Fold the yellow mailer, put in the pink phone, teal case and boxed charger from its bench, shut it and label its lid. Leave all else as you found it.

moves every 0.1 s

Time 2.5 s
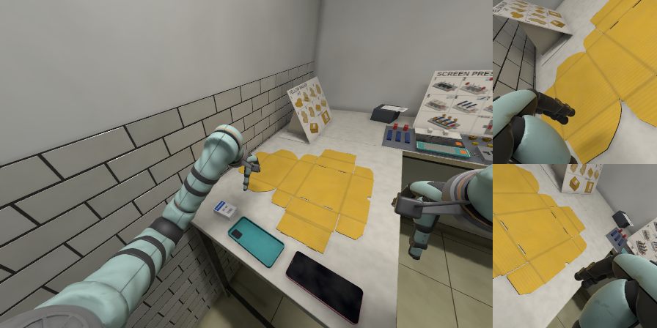C535 R564570293500600500544500590081t513490603i518589604m503590605e616526230 L498591357500600500456500410081t513510603i518411604m503410605e439597314 E526524

R500499499 L500498499
E490509
E465530
E435555
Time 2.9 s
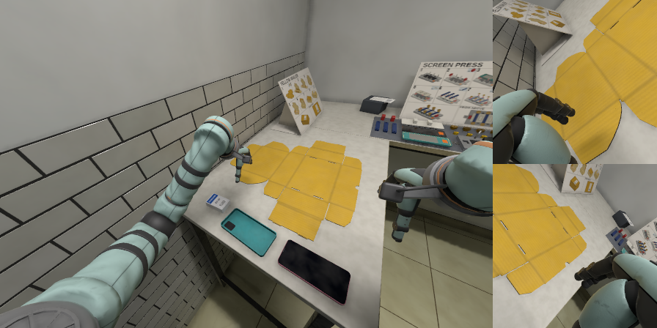C539 R559568298500600500537500593081t513490603i518589604m503590605e616525240 L489589356500600500463500407081t513510603i518411604m503410605e432595309 E522528

E414573
E412574
E432557
hold
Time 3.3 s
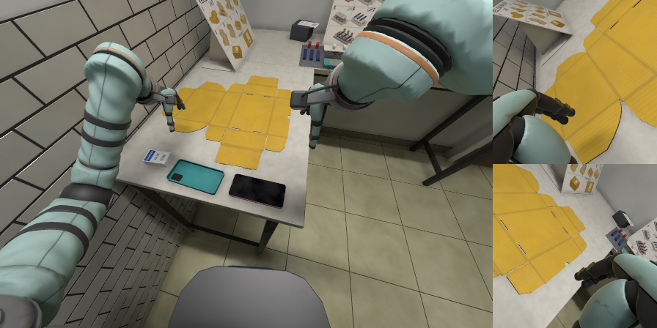C557 R532562315500600500504500600081t513490603i518589604m503590605e606519280 L447583348500600500496500400081t513510603i518411604m503410605e409589284 E502544

hold
hold
hold
hold
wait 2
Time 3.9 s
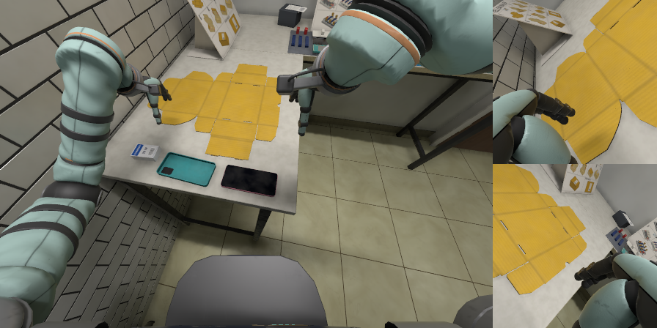C558 R529561317500600500500500600081t513490603i518589604m503590605e604518284 L443583346500600500500500400081t513510603i518411604m503410605e408589281 E500546

R500496498 L500496498e497495499
R500491498e499490497 L500490498e488482497
R500484497501500500500e499482493 L500483497501500500500e483469494
R500478497e499476491 L500478497e484462492
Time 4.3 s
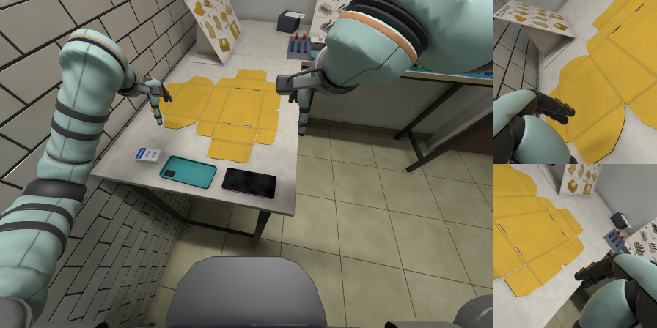C557 R529561319500600500500500600081t513490603i518589604m503590605e604518284 L443582348500600501500501400081t513510603i518411604m503410605e403585282 E500546

R500475497e498473491 L500474497e488459493
R500473498e498473491 L500472498e491459494
R501475500e498475492 L500474499e494464494
R501478500e499477493 L500478500e497469494
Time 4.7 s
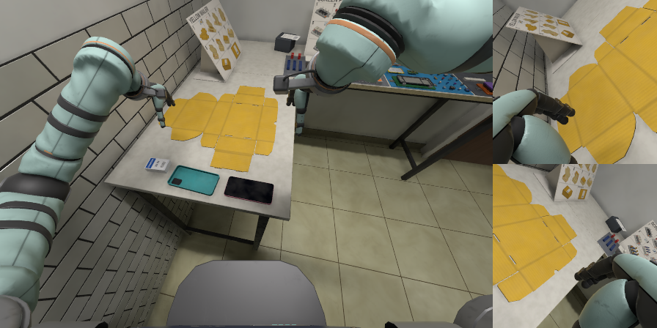C554 R529561325500600500500500600081t513490603i518589604m503590605e603517286 L443582354500600501500501400081t513510603i518411604m503410605e398579286 E500546

R500479500e498478494 L501480500e499472494
R500479499e498478494 L501479499e499472495
R501481499e499480495 L500480498e499474495
R501481499e499480495 L500480499e500475495
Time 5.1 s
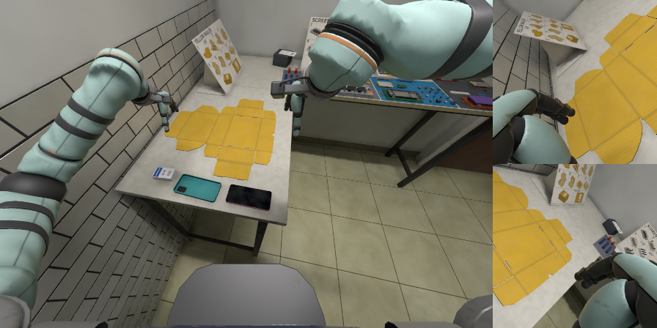C552 R529563330500600500500500600081t513490603i518589604m503590605e602517288 L443584359500600501499501400081t513510603i518411604m503410605e397576288 E500546

R500480499e498478495 L500480499e501474496
R500479500e498478495 L501479499e500473496
R501480500e498480496 L501480499e500474497
R501481499e498480496 L500481499e500475497
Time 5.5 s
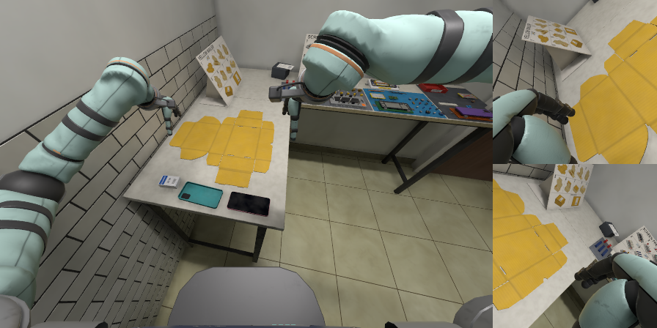C550 R529565335500600500500500600081t513490603i518589604m503590605e602517290 L443586364500600500499500400081t513510603i518411604m503410605e397574291 E500546

R500481499e498480496 L500480500e500475497
R500482499e498481497 L500481500e501476497
R500484499e498481498 L500484499e501476497
R500488500e498482499 L501488499e500478496
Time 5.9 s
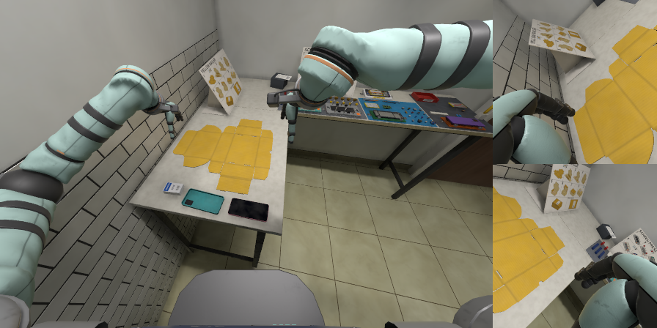C549 R529567338500600501500499600081t513490603i518589604m503590605e601518292 L443588368500600500499500400081t513510603i518411604m503410605e396573293 E500546

R501494500e498490500 L501494499e499485498
hold
L500499499499500500500
R500497500500500500500
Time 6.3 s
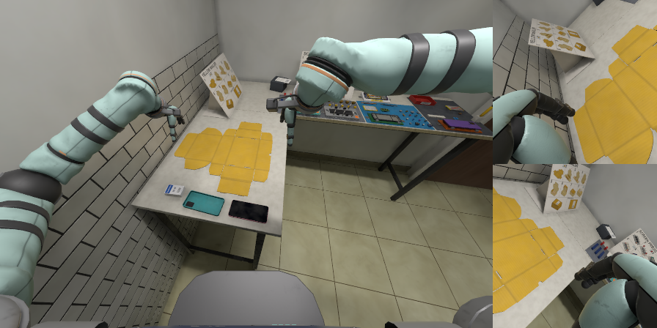C548 R529569339500600500500500600081t513490603i518589604m503590605e601517293 L443590368500600499500499400081t513510603i518411604m503410605e396571293 E500546

hold
hold
B500498502
R501498498 B501494507
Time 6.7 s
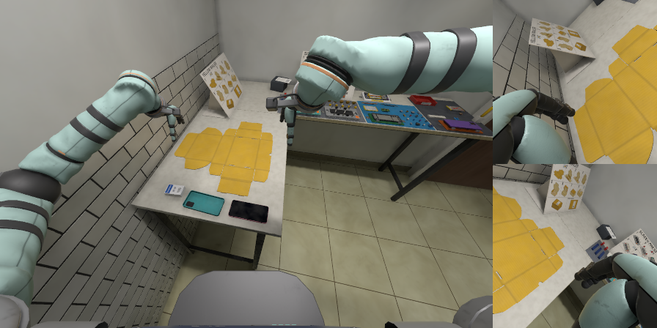C548 R529569339500600500500500600081t513490603i518589604m503590605e601517292 L443590368500600500500500400081t513510603i518411604m503410605e396570293 E500546

B502488514
B502481520
B503474527
B505468534
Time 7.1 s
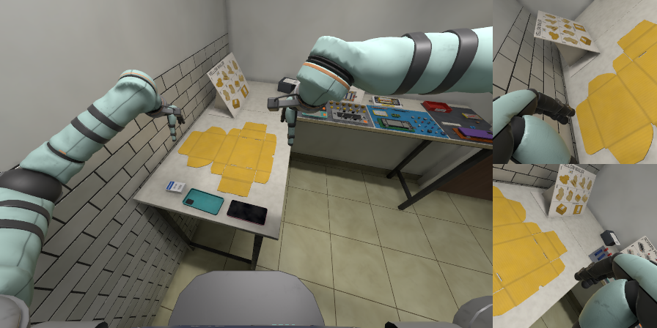C548 R530569339500600500500500600081t513490603i518589604m503590605e601517291 L444590368500600500500500400081t513510603i518411604m503410605e396570294 E500546

B506463540
B506458545
B507453551
B509449556
